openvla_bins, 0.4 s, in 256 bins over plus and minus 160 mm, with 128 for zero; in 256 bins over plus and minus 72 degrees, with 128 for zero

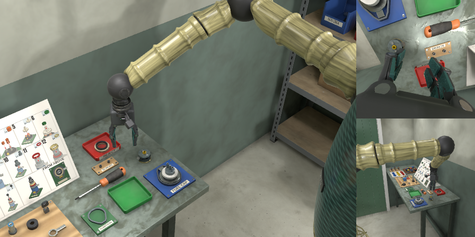R -194 73 1608, -2 77 64, -99 8 -13, 59. Camera 1201, 4 -76 -64

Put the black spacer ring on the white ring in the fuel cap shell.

69 113 159 130 92 98 135
